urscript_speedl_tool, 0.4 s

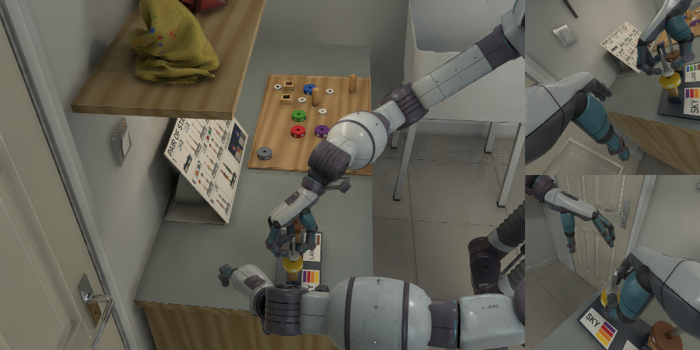R 30 1097 912, 4 90 -43, -96 -9 -26, 11, tips 24 35 134, 26 78 136, 9 55 79. L -73 1076 759, -15 97 20, 57 26 -78, 119, tips 22 14 152, 30 -130 154, 6 -130 154. Base. Camera 1225, -3 67 74, 100 4 0

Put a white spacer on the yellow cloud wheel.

speedl(in_tool([-0.012, -0.002, 0.027, 0.00, 0.00, 0.00]), a=5) # right
rq_move(255) # right
set_thumb([0.000, 0.000, 0.000]) # right
set_index([0.000, 0.000, 0.000]) # right
set_middle([0.000, 0.000, 0.000]) # right
speedl(in_tool([0.000, 0.000, 0.000, 0.00, 0.00, 0.00]), a=5) # left
rq_move(0) # left
set_thumb([0.000, 0.000, 0.000]) # left
set_index([0.000, 0.000, 0.000]) # left
set_middle([0.000, 0.000, 0.000]) # left
set_base([0.000, 0.000, 0.000])
